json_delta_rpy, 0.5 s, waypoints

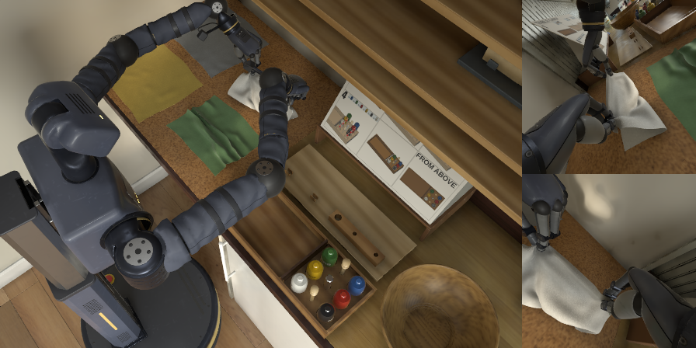R 681 89 78, -1 -1 -100, 96 29 -1, 0, tips 15 39 125, 24 51 126, 8 50 126, -10 43 56, -22 42 51. L 653 270 73, 5 -13 -99, -38 91 -14, 0, tips 20 -53 120, 22 -63 127, 5 -42 119, -10 -43 56, -22 -42 51. Base. Camera 67 -691 1332, 27 42 -87, 84 -55 0

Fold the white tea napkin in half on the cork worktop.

{"right": {"position": {"x": -2.3, "y": 1.7, "z": 47.5}, "rotation": {"roll": 1.9, "pitch": -6.1, "yaw": -0.2}, "thumb": {"thumb_x": 2.6, "thumb_y": 24.3, "thumb_z": -9.9}, "index": {"index_x": -3.5, "index_y": -12.8, "index_z": -5.5}, "middle": {"middle_x": -2.9, "middle_y": -10.7, "middle_z": -6.4}, "ring": {"ring_x": -0.1, "ring_y": -0.3, "ring_z": 0.0}, "little": {"little_x": 0.6, "little_y": -0.6, "little_z": 0.2}}, "left": {"position": {"x": 3.1, "y": 4.1, "z": 44.1}, "rotation": {"roll": -4.9, "pitch": -2.1, "yaw": 5.8}, "thumb": {"thumb_x": -1.1, "thumb_y": -20.7, "thumb_z": -12.6}, "index": {"index_x": -2.7, "index_y": 27.1, "index_z": -11.0}, "middle": {"middle_x": -0.6, "middle_y": 4.2, "middle_z": -2.8}, "ring": {"ring_x": -0.1, "ring_y": 0.7, "ring_z": 0.4}, "little": {"little_x": 0.3, "little_y": 0.0, "little_z": -0.1}}, "base": {"forward": 0.1, "left": 0.0, "turn_left": 0.0}}
